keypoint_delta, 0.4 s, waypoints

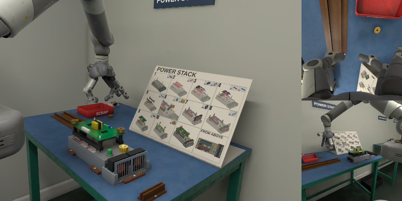R -209 273 1065, 0 100 -1, 69 1 72, 36, tips 0 -31 158, 30 125 157, 0 28 160, -30 125 157. Base. Camera 391, 1 24 97, 100 -6 0

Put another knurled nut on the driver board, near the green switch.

R517579611497500517506499491t500500500i500499500m500500500r500500500 B500500500
